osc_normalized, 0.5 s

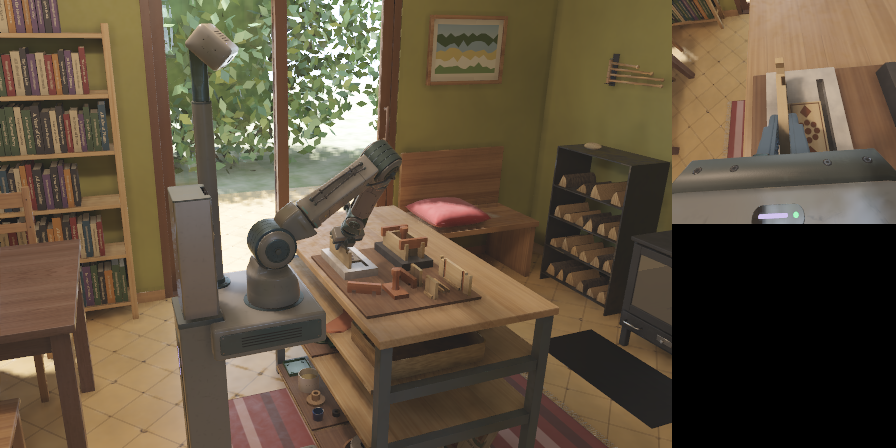R 409 435 94, -1 69 -72, 100 1 0, 12. Base. Camera -319 -1431 863, 34 88 -32, 94 -35 1

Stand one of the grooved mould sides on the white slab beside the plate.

[0.003, -0.002, -0.002, 0.006, 0.008, -0.003, 0.52, 0.000, 0.000, 0.000]
